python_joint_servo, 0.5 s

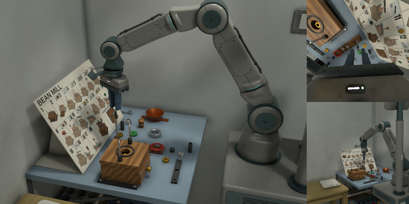R joints -3 27 1 91 -1 63 -55, 592 35 175, 0 -1 -100, 87 -50 1, 21. Torso joints 431. Camera 169 1090 767, 23 -86 -46, -97 -26 1
arm.servo_j([-0.054, 0.464, 0.019, 1.581, -0.016, 1.094, -0.968])
arm.gripper.move(0.021)
torso.move(0.431)

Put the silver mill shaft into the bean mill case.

arm.servo_j([-0.047, 0.501, 0.023, 1.625, -0.007, 1.015, -0.968])
